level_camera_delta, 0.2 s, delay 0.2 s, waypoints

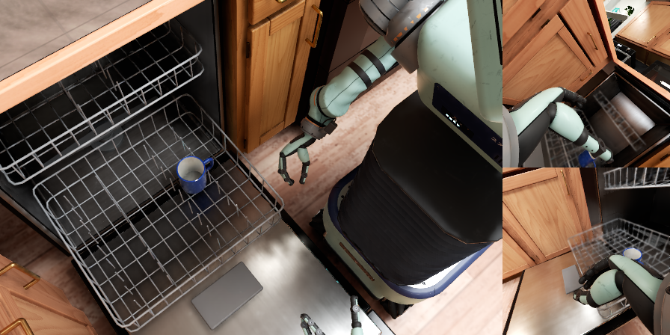R 135 1018 456, 15 58 -80, -97 26 1, 13, tips 13 26 105, 18 52 105, 3 52 105. L 172 901 137, -34 -10 94, 94 -3 34, 81, tips 13 10 103, 18 -89 104, 3 -89 105. Camera 1289, 2 90 43, 100 -3 0

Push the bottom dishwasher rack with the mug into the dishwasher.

R490516481479521482499t500500500i500500500m500500500 L500500500500500500500
